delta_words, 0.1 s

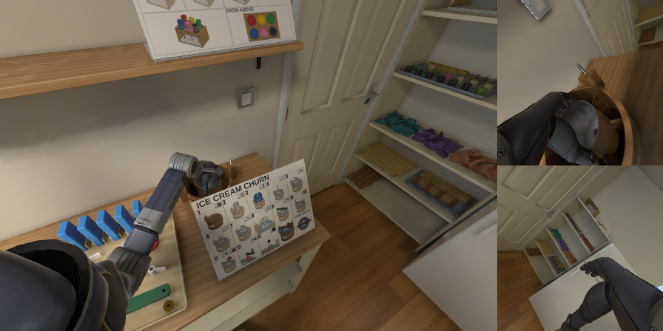R 475 318 119, 39 91 16, 53 -36 77, 96, tips 15 -12 123, 21 106 124, 4 106 125, -13 107 122, -28 104 102. L -160 620 545, 0 100 1, -19 1 -98, 96, tips 15 10 123, 21 -107 122, 4 -107 125, -13 -103 122, -28 -101 104. Base. Camera 1598, 0 69 72, 100 0 0

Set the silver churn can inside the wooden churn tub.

R right 0 tipaway 0 L down 1 near 1 tipaway 0t501501500i500497498m499498499r500498500l500499499 B500500500
